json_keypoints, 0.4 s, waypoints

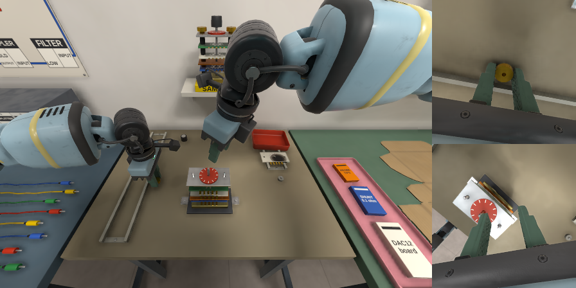R 472 -8 186, 14 19 -97, 83 -56 1, 39. L 506 195 19, 0 0 -100, -100 0 0, 24. Base. Head 0 43. Camera 217 0 443, 73 0 -68, 0 -100 0
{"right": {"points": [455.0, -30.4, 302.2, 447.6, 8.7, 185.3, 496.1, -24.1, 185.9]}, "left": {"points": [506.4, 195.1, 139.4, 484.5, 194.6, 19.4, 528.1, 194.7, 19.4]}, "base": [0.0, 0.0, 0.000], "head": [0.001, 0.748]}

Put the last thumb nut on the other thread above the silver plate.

{"right": {"points": [554.7, -43.0, 228.9, 576.0, 14.3, 121.5, 615.9, -28.6, 122.6]}, "left": {"points": [483.0, 157.3, 210.6, 472.1, 155.3, 90.7, 492.2, 157.8, 90.5]}}
